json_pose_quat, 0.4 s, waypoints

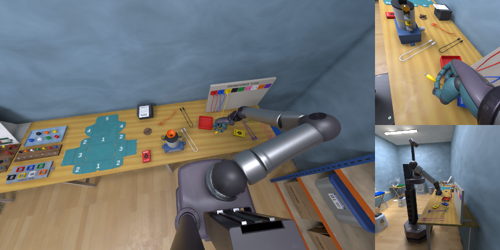R 416 -119 94, -35 12 -93, 65 75 -14, 0, tips 18 39 107, 19 51 108, 7 45 62, -10 44 55, -22 42 50. Base. Camera 9 145 901, 51 -5 -86, -10 -99 0
{"arm": {"position": [0.416, -0.119, 0.094], "rotation": [0.186, -0.355, -0.916, 0.006], "gripper": 0.000, "thumb": [0.018, 0.039, 0.107], "index": [0.019, 0.051, 0.108], "middle": [0.007, 0.045, 0.062], "ring": [-0.010, 0.044, 0.055], "little": [-0.022, 0.042, 0.050]}, "base": [0.000, 0.000, 0.000]}

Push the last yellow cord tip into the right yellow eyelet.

{"arm": {"position": [0.455, -0.152, 0.141], "rotation": [0.221, -0.612, -0.760, -0.005], "thumb": [0.020, 0.054, 0.097], "index": [0.022, 0.037, 0.098], "middle": [0.007, 0.046, 0.062], "little": [-0.022, 0.043, 0.050]}}
